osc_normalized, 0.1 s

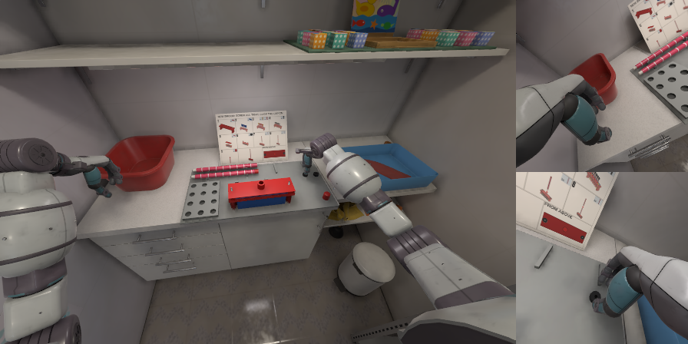R 790 -373 934, 0 0 -100, 96 -27 0, 42, tips 22 27 153, 30 89 155, 6 89 154. L 615 459 1092, -1 0 -100, -100 1 1, 43, tips 21 -26 153, 30 -89 155, 6 -90 154. Base. Head -8 42. Camera 115 -11 1552, 74 -10 -67, -14 -99 0

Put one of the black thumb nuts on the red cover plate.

[-0.001, -0.005, -0.029, 0.000, -0.002, -0.042, 0.30, 0.000, 0.000, 0.000, 0.000, 0.000, 0.000, 0.000, 0.000, 0.000, 0.000, 0.000, 0.000, 0.000, 0.000, 0.000, 0.28, 0.000, 0.000, 0.000, 0.000, 0.000, 0.000, 0.000, 0.000, 0.000, 0.000, 0.000, 0.000, 0.000, 0.000]
